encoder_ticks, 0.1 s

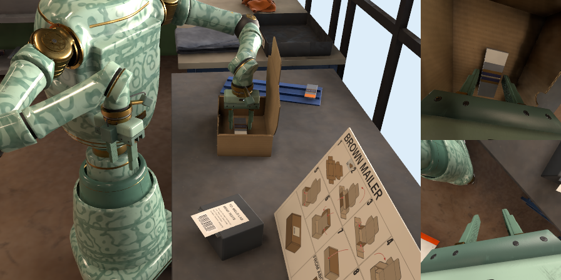R joints 60 70 -43 138 137 -134 21, 349 -300 161, 0 -1 -100, 100 0 0, 50. L joints 75 46 -83 116 103 -106 43, 423 183 31, 0 0 -100, -87 -49 0, 51. Torso joints 280. Base. Camera 972 -937 794, -43 72 -55, 86 51 0
2730,2847,1560,3613,3606,523,2289,50,2904,2567,1098,3372,3225,841,2537,51,280,0,0,2048

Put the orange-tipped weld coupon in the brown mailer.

2730,2847,1560,3613,3606,524,2289,50,2911,2571,1100,3376,3233,838,2539,51,280,0,0,2048
